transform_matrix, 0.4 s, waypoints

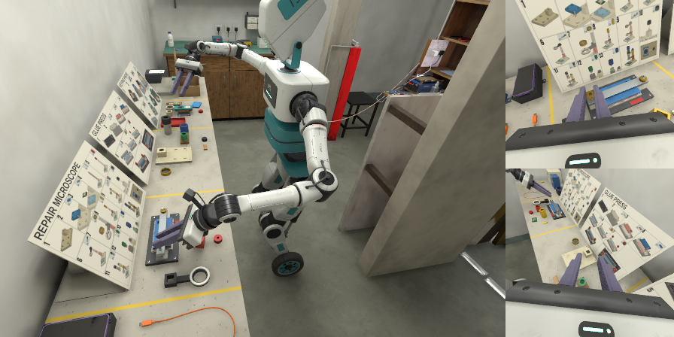R 549 -186 1113, 44 63 -64, 82 -57 0, 39. L 606 543 937, 77 -19 -61, -25 -97 -1, 19. Base. Camera 462 1074 1596, -19 -77 -60, -98 20 5
right matrix: 0.361 0.824 0.436 0.549 0.526 -0.567 0.634 -0.186 0.770 0.001 -0.638 1.113; gripper: 0.039
left matrix: 0.585 -0.246 0.773 0.606 -0.156 -0.969 -0.190 0.543 0.796 -0.010 -0.605 0.937; gripper: 0.019
base: 0.000 0.000 0.000

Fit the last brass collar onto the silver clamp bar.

right matrix: 0.361 0.824 0.436 0.549 0.526 -0.567 0.634 -0.186 0.770 0.000 -0.638 1.112
left matrix: 0.580 -0.248 0.776 0.609 -0.157 -0.969 -0.193 0.541 0.800 -0.010 -0.600 0.925; gripper: 0.000
base: 0.000 0.000 -0.001
